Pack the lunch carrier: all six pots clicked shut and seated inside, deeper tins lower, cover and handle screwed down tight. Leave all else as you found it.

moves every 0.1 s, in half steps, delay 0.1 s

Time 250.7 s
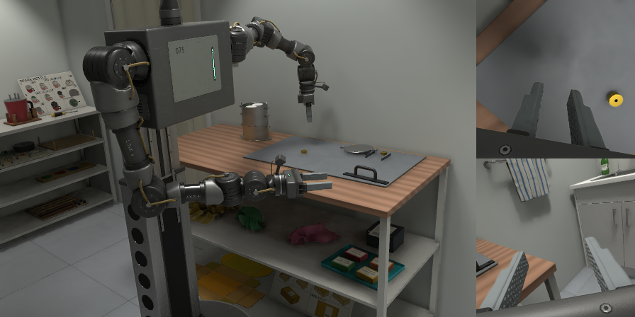C519 R562629566600500502502500400064e430627555 L581635755505600497489498401028e531532739

L592556438500522498500
L588550444500520498500
L573544453500518496500
L558536463498514498500
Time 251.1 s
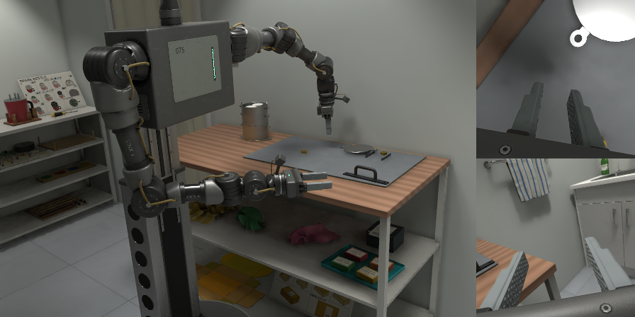C519 R562629566600500502502500400064e430627555 L600646742505600496474497404028e551538728

L539524473498510498500
L526516482500506498500
L511508491
L504502496
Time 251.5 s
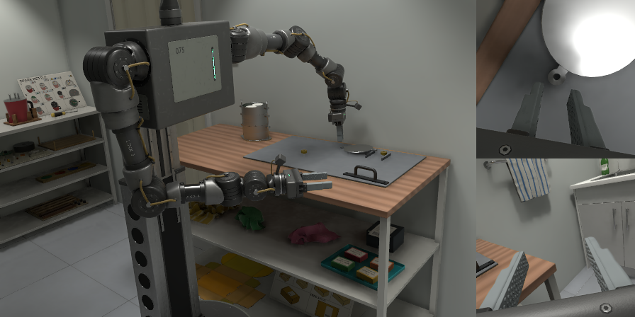C519 R562629566600500502502500400064e430627555 L608651737506600495467497406028e558540723

L500500500500500500500
hold
hold
L500510500
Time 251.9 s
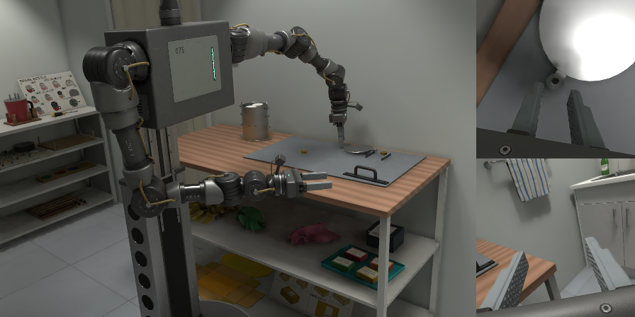C519 R562629566600500502502500400064e430627555 L608652737506600495467497406028e558541723

L500522500
L500528500
L498526500
L498522500
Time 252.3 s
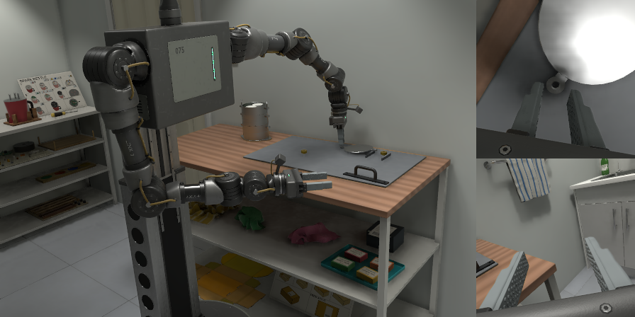C519 R562629566600500502502500400064e430627555 L608656737506600495467497406028e560543720

L498516500
L500510500
L500502500500500500480
hold
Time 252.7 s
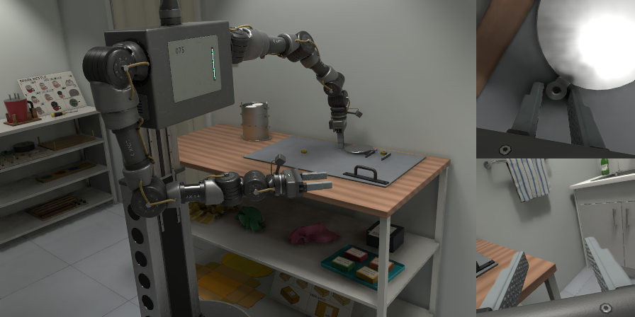C519 R562629566600500502502500400064e430627555 L608659737506600495467497406028e561545719

hold
hold
L500498500
L500486500502500502500
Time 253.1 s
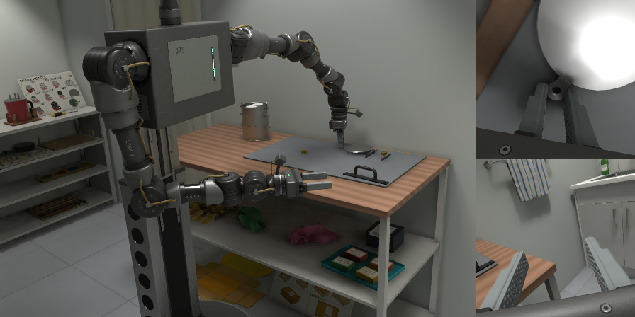C519 R562629566600500502502500400064e430627555 L608659737506600495467497406020e561545719

L498472502506498505500
L494462501505496507500
L490462501505494507500
L484464502503488506500
